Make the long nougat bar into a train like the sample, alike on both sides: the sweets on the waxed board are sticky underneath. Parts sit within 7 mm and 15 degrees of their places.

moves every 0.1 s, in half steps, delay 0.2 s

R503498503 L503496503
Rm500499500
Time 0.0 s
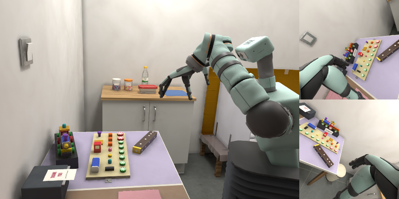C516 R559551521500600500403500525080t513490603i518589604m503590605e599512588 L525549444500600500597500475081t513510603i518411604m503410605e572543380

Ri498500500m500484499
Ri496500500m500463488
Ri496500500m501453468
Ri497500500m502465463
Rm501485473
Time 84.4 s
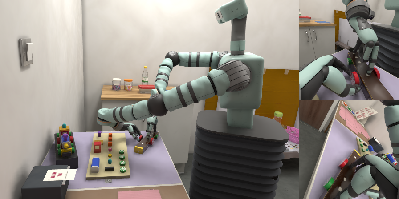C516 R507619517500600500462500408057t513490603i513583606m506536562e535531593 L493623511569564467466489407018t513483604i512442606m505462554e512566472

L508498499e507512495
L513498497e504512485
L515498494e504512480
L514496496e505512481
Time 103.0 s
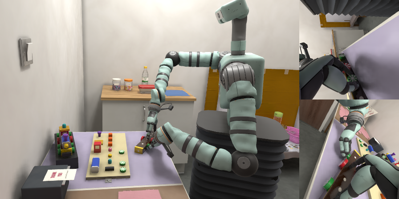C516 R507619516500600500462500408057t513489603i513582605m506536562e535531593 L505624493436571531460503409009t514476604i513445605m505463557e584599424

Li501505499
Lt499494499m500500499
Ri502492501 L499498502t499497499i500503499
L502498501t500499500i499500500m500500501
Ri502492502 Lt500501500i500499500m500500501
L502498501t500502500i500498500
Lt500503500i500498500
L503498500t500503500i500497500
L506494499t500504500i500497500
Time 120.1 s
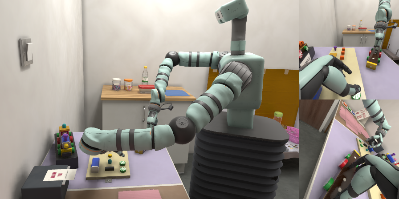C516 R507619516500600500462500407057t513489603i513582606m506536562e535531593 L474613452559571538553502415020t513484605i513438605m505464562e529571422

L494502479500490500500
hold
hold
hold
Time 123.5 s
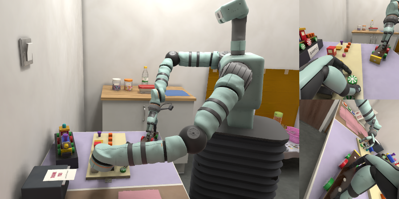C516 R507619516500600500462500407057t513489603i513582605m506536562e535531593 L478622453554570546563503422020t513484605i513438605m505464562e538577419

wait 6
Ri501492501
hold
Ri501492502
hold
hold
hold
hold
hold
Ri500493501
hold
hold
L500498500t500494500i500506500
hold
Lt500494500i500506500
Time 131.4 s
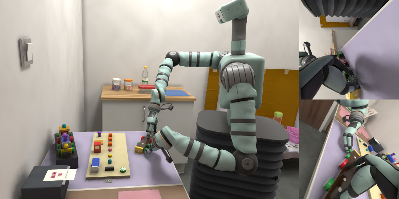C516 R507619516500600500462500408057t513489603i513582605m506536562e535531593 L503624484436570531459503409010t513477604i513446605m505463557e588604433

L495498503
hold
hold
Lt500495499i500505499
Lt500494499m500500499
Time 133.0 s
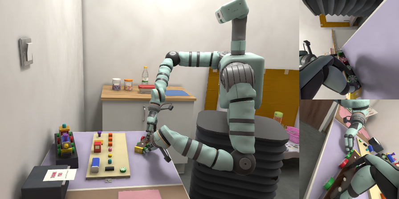C516 R507619517500600500462500408057t513489603i513582606m506536562e535531593 L502624484436571531460503408013t514479605i513444606m505464556e587604433

L515482494t499502500m500500504
Ri501493501 L521470487500498500500t499501500m500500504
L522464477500494503500m500500504e526490485
L496468455500488503500e513492485
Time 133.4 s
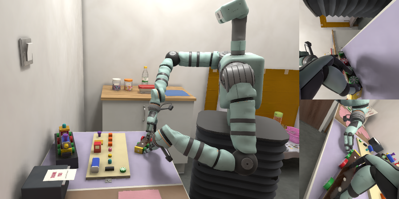C516 R507619517500600500462500408057t513489603i513582606m506536562e535531593 L504621483436571530460503408018t513482605i513439606m505464559e590602430

L465478435502486504500e490490481
L449482427502484504500e479490478
Ri501492501 L446484424502482504500e475492480
L446484424501482506500e473492483
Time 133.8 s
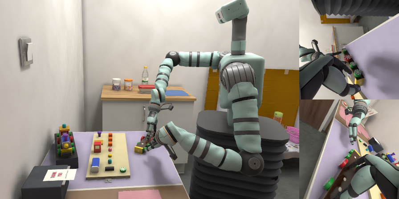C516 R507619517500600500462500408058t513489603i513583605m506536562e535531593 L501615471432569525468503405019t513483605i513439606m505464562e589600426

Ri501492502 L446482427501484506500e472492484
L446482427501484506500e469490485
L449484430499484504500e469492487
L459486443499486504500
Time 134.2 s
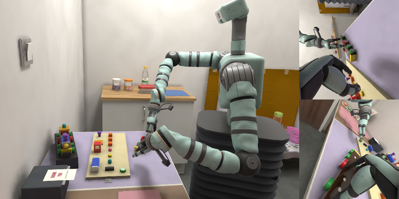C516 R507619516500600500462500408057t513489603i513582606m506536562e535531593 L489612454427566517480503402019t513483605i513439606m505464562e583598422

Ri501492501 L471488460499488504500
Ri501493501 L485492480
hold
hold
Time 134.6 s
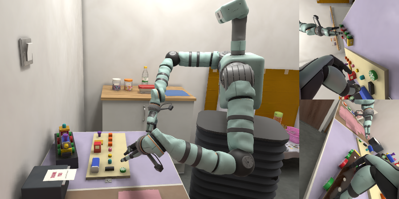C516 R507619516500600500462500408057t513489603i513582606m506536562e535531593 L480610442424564510489503401019t513483605i513439606m505464562e579597420

L502498501
hold
hold
hold
hold
hold
hold
hold
hold
Ri501492501
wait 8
L502508501t500501500i500499500
L504520501
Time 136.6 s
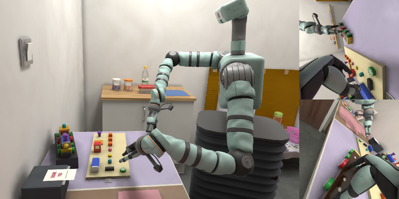C516 R507619516500600500462500408057t513489603i513582605m506536562e535531593 L480610442424564510489503401019t513483605i513439606m505464562e579597420

L504532501
L504540501
L503536503
L503526503
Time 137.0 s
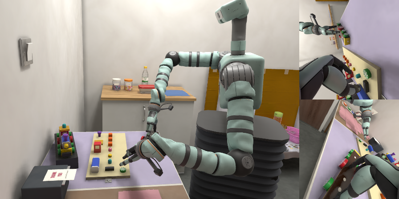C516 R507619516500600500462500408057t513489603i513582605m506536562e535531593 L481616442424564510489503401020t513483605i513438606m505464562e580599423

L502518501
L502510501
hold
hold
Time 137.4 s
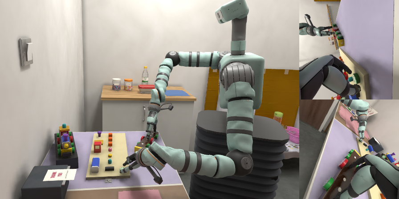C516 R507619516500600500462500408057t513489603i513582605m506536562e535531593 L481622442424564510489503401020t513483605i513438606m505464562e581600425

hold
hold
Ri500492502
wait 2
Ri501492501 L500498500
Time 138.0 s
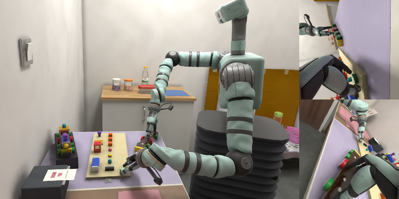C516 R507619516500600500462500408057t513489603i513582606m506536562e535531593 L481622442424564510489503401020t513483605i513438606m505464562e581600425

hold
Ri501493501
hold
hold
Ri501492501
hold
hold
Ri501492502
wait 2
L502498501
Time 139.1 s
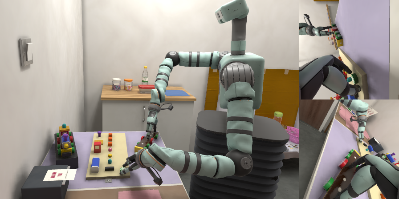C516 R507619516500600500462500408057t513489603i513582606m506536562e535531593 L481622442424564510489503401020t513483605i513438606m505464562e580600425

Lt500499500i500501500
Lt500494500i500506500
L503498500
Ri501493501 Lt500495500i500506500
L500498500t500495500i500506500
Lt500498500i500506500
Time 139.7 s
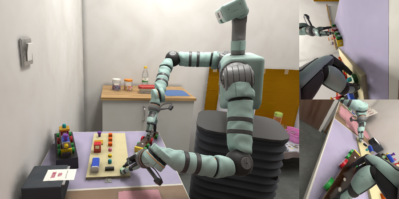C516 R507619516500600500462500408057t513489603i513582606m506536562e535531593 L481622442424564510489503401012t513478605i513444606m505464562e581600425

Li500502499
Ri501493501 Lt500495498i501506498m500500499
Lt500492498i501507498m500500497
Li501508498
L502498501m500500497
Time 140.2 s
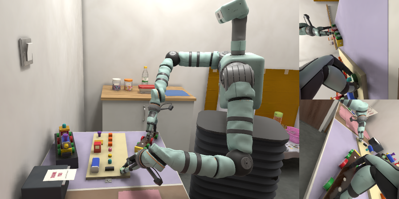C516 R507619516500600500462500408057t513489603i513582605m506536562e535531593 L481622442424564510489503401009t513477604i513446605m505464561e581600425

Ri501492501 L502498504m500500497
Ri501492502 L502496507
L502494507
L501494508t501492498m500500497
L501490506500500497500
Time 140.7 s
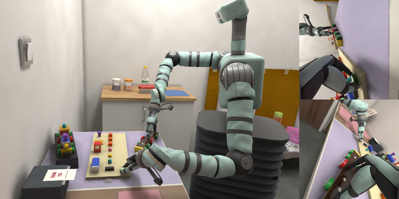C516 R507619516500600500462500408057t513489603i513582606m506536562e535531593 L481622443424564510489503401010t512477605i513447605m506464557e581600425

Ri501492501 L500482503499500494500
L499474507497502487500
Ri501493501 L499470517493504476500e469478469
L500476528490504468500
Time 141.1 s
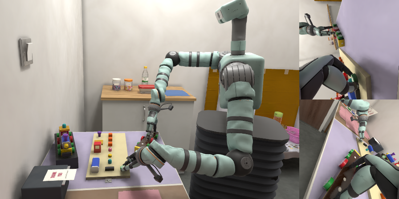C516 R507619516500600500462500408057t513489603i513582606m506536562e535531593 L481620444426567510489503401009t513477605i513447605m506463555e579598422

L498486540490504465500
L499490546488504467500
Ri501492501 L499492546488502467500
L499492546490502465500
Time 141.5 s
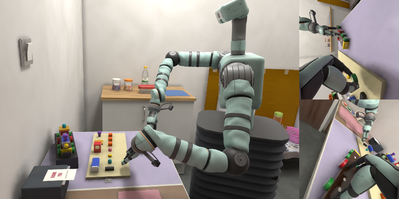C516 R507619516500600500462500408057t513489603i513582605m506536562e535531593 L481616450444583506487498401009t513477605i513447605m506464555e568592416

L499494546491504467500
Ri501492502 L497494547491504467500
L497494547490504465500
L497494547490504465500e428474521
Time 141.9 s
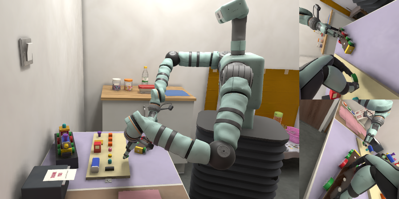C516 R507619516500600500462500408057t513489603i513582605m506536562e535531593 L481616460466594500483494402009t513477605i513447605m506464555e554584414

L499494546491502467500
L500494547491502467500
L499496546491504467500
L497500547490504468500
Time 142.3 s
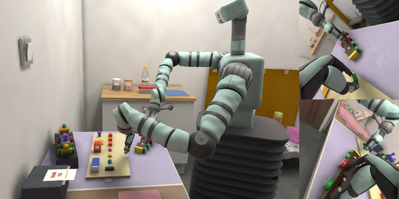C516 R507619516500600500462500408057t513489603i513582606m506536562e535531593 L481616470492599492479491403009t513477605i513447605m506464555e539578419

Ri500493501 L497502547488502467500
L497506544490502465500
Ri500494501 L498510543491504467500
Ri501494501 L500514544490504468500
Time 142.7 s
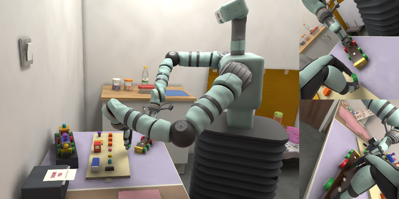C516 R507619516500600500462500408057t513489603i513582606m506536562e535531593 L481616480517597484474489404009t513477605i513447605m506464555e526574430

L498518543490502468500
L501518537490502468500
L508518528488504467500
L514516514490504471500
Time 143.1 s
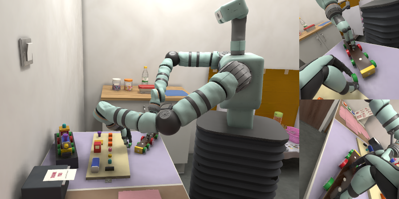C516 R507619516500600500462500408057t513489603i513582606m506536562e535531593 L482620489541588477469489405009t513477605i513447605m506464555e516571446

L516512503492502481500
L513508497496500489500
L507502498498500496500
hold
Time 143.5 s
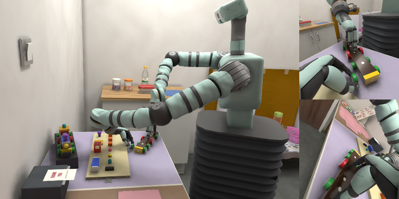C516 R507619517500600500462500408058t513489603i513582605m506536562e535531593 L485623491556577470465490407009t513477605i513447605m506464555e514569455

hold
Ri500493501
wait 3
Ri501492501
hold
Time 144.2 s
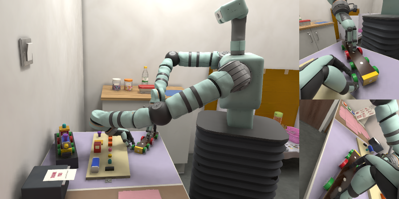C516 R507619516500600500462500408057t513489603i513582605m506536562e535531593 L485624491557576470465490407009t513477605i513447605m506464555e514569456

L503498500
Ri501492502 L507498498
L511496496
L515496494
L514498493
L511498496
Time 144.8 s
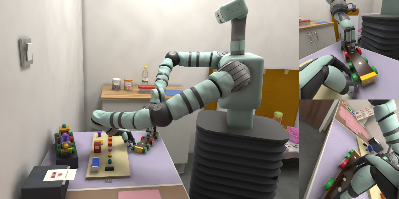C516 R507619516500600500462500408057t513489603i513582606m506536562e535531593 L487624490557577470465489407009t513477605i513447605m506464555e515571452

L507498498
Ri500492501
hold
hold
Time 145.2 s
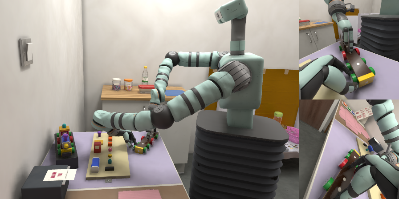C516 R507619516500600499462499407057t513489603i514582606m506536562e535531593 L488624489557577470465490407009t512477604i513447605m506464555e515571451

hold
hold
Ri499492501
hold
hold
hold
hold
Lt503492498m500499499
hold
hold
L506498499
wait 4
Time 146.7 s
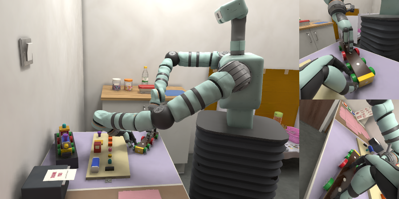C516 R507619516500600499462499407057t513489603i513582605m506536562e535531593 L488624489557577470465490407010t512477604i513447605m506463554e515571450

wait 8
L502498501t501496499i500503499
L499498502t500501500i500501500
Li500499500
L499498502t500501500i500498500
Lt500502500i500498500
L499496502t500503500i500497500
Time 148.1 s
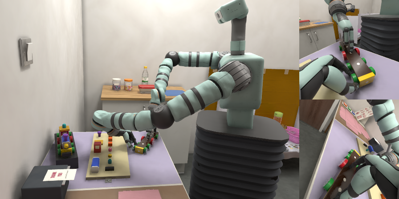C516 R507619516500600500462500407057t513489603i513582605m506536562e535531593 L488624489557576470465490407012t512479604i513445606m506463554e515571451

L493490505t500505500i500494500m500500502
L488480508t500503500m500501506
L481470510497492503500m500501506
L477464512495484509500m500500505
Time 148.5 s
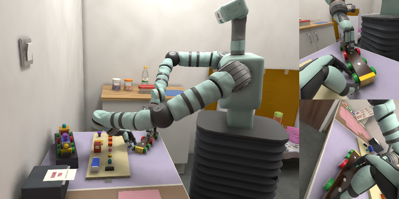C516 R507619516500600500462500407057t513489603i513582605m506536562e535531593 L486623490557576470465490407018t512482604i513440606m506463555e514569453

L479470501493476512500m500500503
L481480485491470514500m500500502
L482488475490468515500t501500500
L483492470490468515500
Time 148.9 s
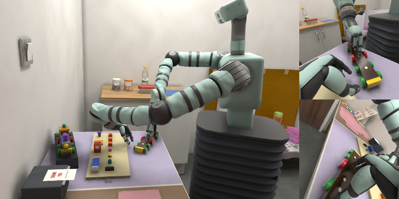C516 R507619516500600500462500407057t513489603i513582605m506536562e535531593 L481617491556579474479483404019t512483604i513438606m506463561e514567447

L483492470490468515500m500500501
L484492469490466515500
L484492469490466515500
L484492469490468515500e522502461
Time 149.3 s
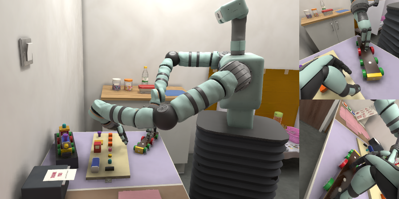C516 R507619516500600500462500407057t513489603i513582605m506536562e535531593 L477615485551584481506475403019t513483604i513438606m506464562e518567435

L483492470490468515500
L483492470489468517500
L485492472489468517500
L486492470490468515500
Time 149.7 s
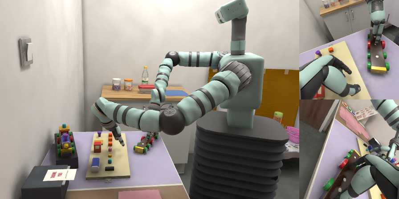C516 R507619516500600500462500407057t513489603i513582605m506536562e535531593 L473614478545588487533470410019t513483604i513438606m506464562e523566426

L486492470492468516500
L483492470492468516500
L483492470490468515500
L485492472489468514500
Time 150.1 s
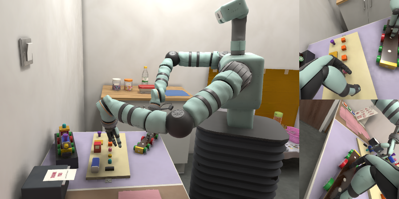C516 R507619516500600500462500407057t513489603i513582605m506536562e535531593 L469613471537593490557469424019t513483604i513438606m506464562e528564418

L485492472490468515500
L485492472489468517500
L485492472489468517500
L484492469490468515500
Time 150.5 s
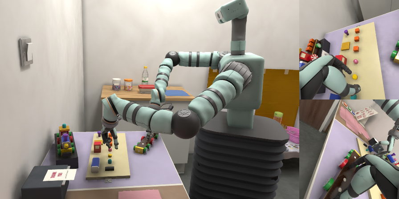C516 R507619516500600500462500407057t513489603i513582605m506536562e535531593 L465612464528596491577472443019t513483604i513438606m506464562e531562413

L485494472490468515500
L485492472489470517500e509504495
L485492472489468517500e508506496
L485494472490468515500
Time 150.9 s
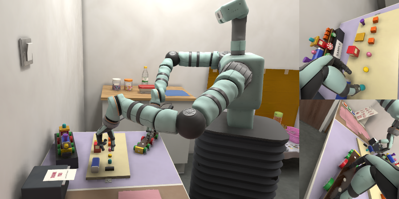C516 R507619516500600500462500407057t513489603i513582605m506536562e535531593 L461611458519598489592478466019t513483604i513438606m506464562e534561411

L485494472490468515500
L483492473489468517500
L483492473489468517500
L485494474490470515500
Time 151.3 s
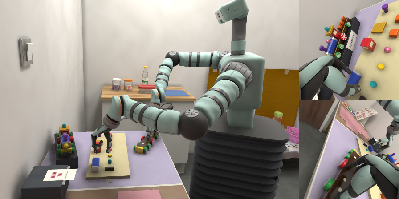C516 R507619516500600500462500407057t513489603i513582605m506536562e535531593 L457610451510598486599488491019t513483604i513438606m506464562e535561410

L488494477491474511500
L493494484492482509500
L495496493495492506500
L498498499499498502500
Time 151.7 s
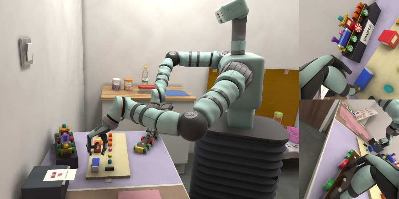C516 R507619516500600500462500407057t513489603i513582605m506536562e535531593 L454609445504598481599498513019t513483604i513438606m506464562e534563411

L502498501
hold
Ri500492501
hold
hold
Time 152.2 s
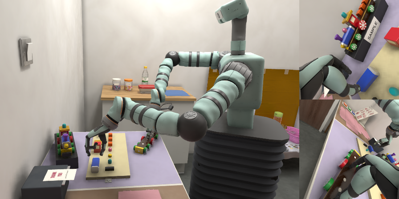C516 R507619516500600500462500407057t513489603i513582605m506536562e535531593 L453609444503598480599500515019t513483604i513438606m506464562e534563411

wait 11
L500510503t500503500i500498500
L501522506
L499532507i500498500
L501536506
L502530504
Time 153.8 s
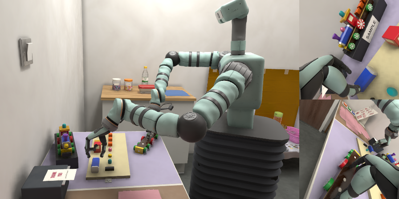C516 R507619516500600500462500407057t513489603i513582605m506536562e535531593 L453612445503598480599500515022t513485604i513437606m506464562e534565413

L500522503
L500516503
L500510503
L502504501
